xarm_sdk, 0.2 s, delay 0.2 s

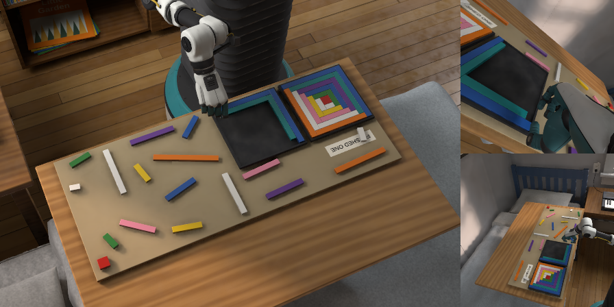R 467 -333 52, 0 3 -100, 100 -9 0, 13, tips 17 27 107, 18 67 108, 7 43 74, -10 40 66, -22 39 59. Base. Camera 1369 -849 1563, -43 27 -86, 47 88 4
arm.set_servo_cartesian([467.3, -333.1, 51.9, -179.8, -1.6, 84.7])
arm.set_gripper_position(114)
arm.move_thumb(17.5, 27.3, 106.8)
arm.move_index(17.8, 67.1, 108.1)
arm.move_middle(6.6, 43.3, 74.1)
arm.move_ring(-9.8, 40.0, 65.8)
arm.move_little(-21.7, 39.2, 59.3)
base.move(0.0, 0.0, 0.0)

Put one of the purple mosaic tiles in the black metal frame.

arm.set_servo_cartesian([453.8, -445.2, 47.9, -180.1, -0.7, 85.7])
arm.set_gripper_position(118)
arm.move_thumb(17.5, 27.2, 106.9)
arm.move_middle(6.6, 43.7, 73.6)
arm.move_ring(-9.9, 40.8, 65.1)
arm.move_little(-21.4, 39.2, 59.0)
base.move(0.0, -0.1, 0.0)
